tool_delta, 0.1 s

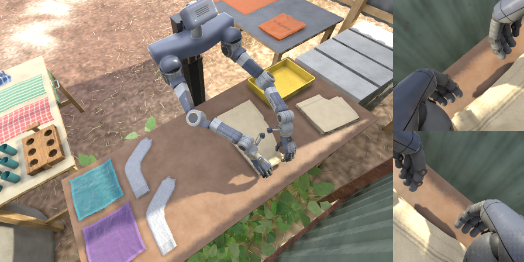R 274 1114 444, 10 99 10, 69 0 -72, 55, tips 15 12 124, 21 82 125, 4 81 125, -13 82 121, -28 84 109. L 387 1113 517, -13 99 -5, -35 0 94, 54, tips 15 -12 124, 21 -81 125, 4 -81 125, -12 -82 122, -28 -84 109. Base. Camera 1959, -8 84 54, 100 9 0

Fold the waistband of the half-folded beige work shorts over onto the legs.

R498501516500500500501t500500500i500500500m500500500r500500500l500500500 L498499515500500500499t500500500i500500500m500500500r500500500l500501500 B500500500
